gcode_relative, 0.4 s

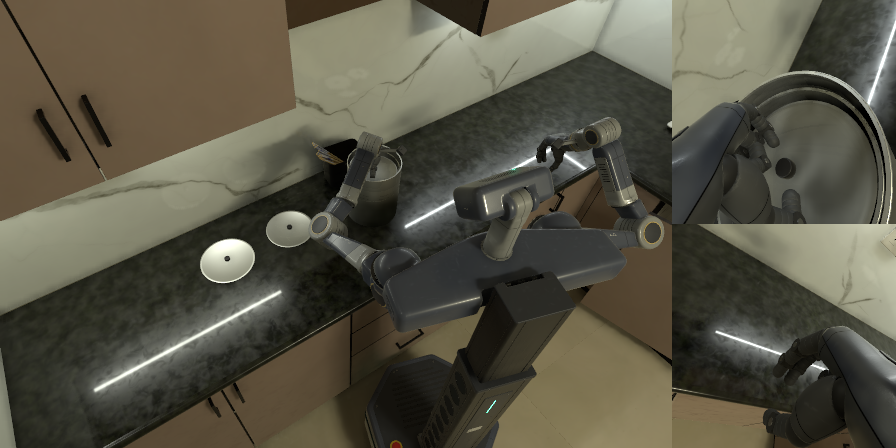R 398 -414 339, 0 0 -100, 100 0 0, 32, tips 15 23 124, 24 71 126, 7 70 125, -10 40 66, -21 39 59. L 655 72 208, 0 0 -100, -93 38 0, 30, tips 15 -16 107, 16 -78 108, 6 -44 74, -10 -41 65, -22 -39 59. Base. Camera -465 487 1321, 63 -15 -77, -26 -97 -2

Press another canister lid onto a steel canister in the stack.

T1 G91 G1 X0.0 Y0.0 Z0.0 A0.0 B0.0 C0.0 S32.6
T2 G91 G1 X-0.1 Y0.7 Z18.1 A0.0 B0.0 C0.0 S29.7
